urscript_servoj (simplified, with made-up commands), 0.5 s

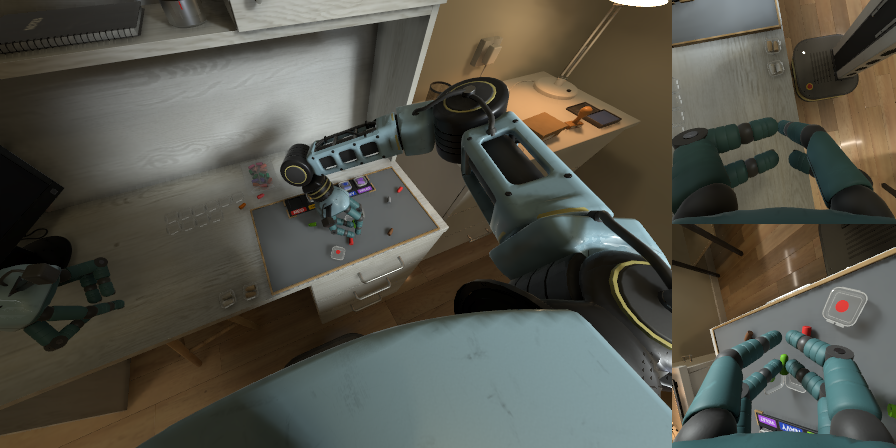R joints 92 25 -115 90 101 -100 -9, 394 -186 57, -37 -45 -81, 20 82 -54, 3, tips 19 -10 131, 19 10 131, -19 10 131, -19 -10 131. L joints 119 94 -118 123 -68 83 -162, 347 296 163, -7 -42 -91, -99 17 -1, 0, tips 1 0 133, 19 -13 105, -19 -13 106, -19 12 106. Torso joints 626. Base. Head -22 57. Camera 118 -25 562, 50 -20 -84, -37 -93 0
right: servoj([1.6086, 0.4283, -2.0141, 1.5708, 1.7560, -1.7488, -0.1494])
right: rq_move(248)
right: set_thumb([0.019, -0.010, 0.131])
right: set_index([0.019, 0.010, 0.131])
right: set_middle([-0.019, 0.010, 0.131])
right: set_ring([-0.019, -0.010, 0.131])
left: servoj([2.0718, 1.6473, -2.0557, 2.1498, -1.1821, 1.4512, -2.8227])
left: rq_move(255)
left: set_thumb([0.001, 0.000, 0.133])
left: set_index([0.019, -0.013, 0.105])
left: set_middle([-0.019, -0.013, 0.106])
left: set_ring([-0.019, 0.012, 0.106])
set_torso([0.626])
set_base([0.000, 0.000, 0.0000])
set_head([-0.3826, 0.9962])

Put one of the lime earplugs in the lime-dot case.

right: servoj([1.5655, 0.4232, -2.0169, 1.4310, 1.7079, -1.7122, -0.2769])
right: rq_move(232)
right: set_thumb([0.019, -0.014, 0.131])
right: set_index([0.019, 0.014, 0.131])
right: set_middle([-0.019, 0.014, 0.130])
right: set_ring([-0.019, -0.014, 0.130])
left: set_index([0.019, -0.013, 0.106])
left: set_ring([-0.019, 0.013, 0.106])
